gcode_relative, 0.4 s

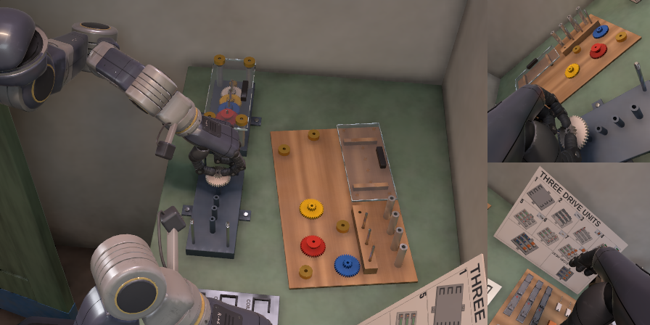R 491 -240 305, 0 0 -100, 100 0 0, 96, tips 15 -12 123, 21 106 124, 4 106 125, -13 107 122, -28 104 102. L 411 234 75, -1 0 -100, -100 -9 1, 2, tips 18 -33 106, 18 -57 109, 7 -44 65, -10 -41 57, -22 -41 52. Base. Camera 523 -634 1166, -5 64 -77, 100 9 1

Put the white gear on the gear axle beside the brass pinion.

T2 G91 G1 X-1.0 Y0.3 Z-29.8 A0.0 B0.0 C0.0 S0.0
